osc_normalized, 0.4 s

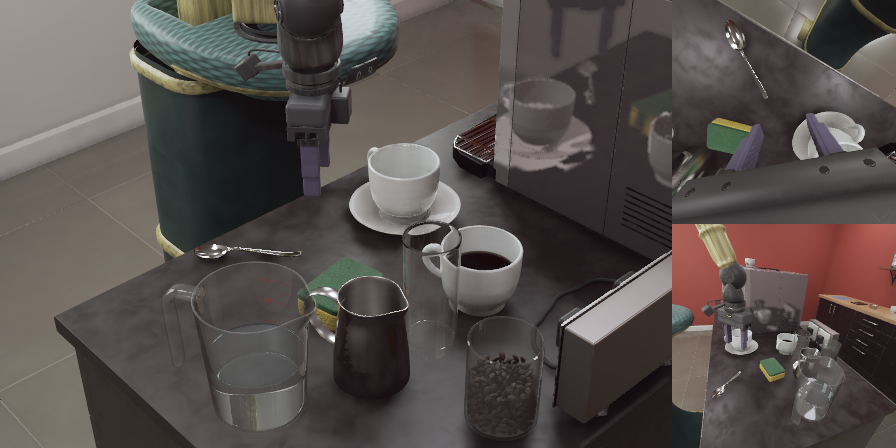R 369 -191 107, 0 0 -100, -65 76 0, 60. Camera 1284 -930 814, -64 53 -56, 66 75 -3

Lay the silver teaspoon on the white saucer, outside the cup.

[-0.081, -0.316, -0.308, 0.003, -0.002, 0.252, 0.23]
